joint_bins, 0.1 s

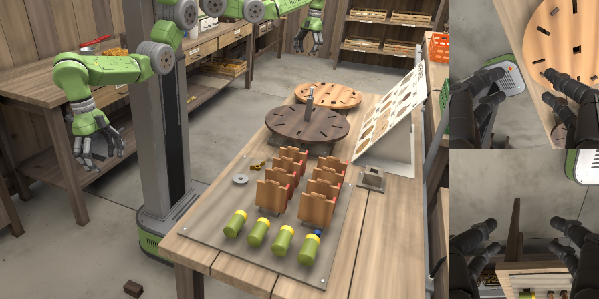R joints 96 -21 56 69 144 132 -50, 98 -567 898, 21 0 -98, 2 100 1, 67, tips 18 -42 146, 18 41 147, -18 42 147, -18 -42 146. L joints 40 -13 81 42 116 157 -126, 401 440 1008, -5 -12 -99, 94 -35 0, 50, tips 18 33 147, 18 -33 147, -18 -33 147, -18 33 147. Torso joints 798. Base. Camera 744 -1135 1414, -37 77 -52, 90 44 1

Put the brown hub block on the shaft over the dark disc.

128 129 128 128 128 128 129 137 128 128 128 128 128 128 128 128 128 128 128 128 127 128 128 128 128 128 128 102 128 128 128 128 128 128 128 128 128 128 128 128 128 111 142 128
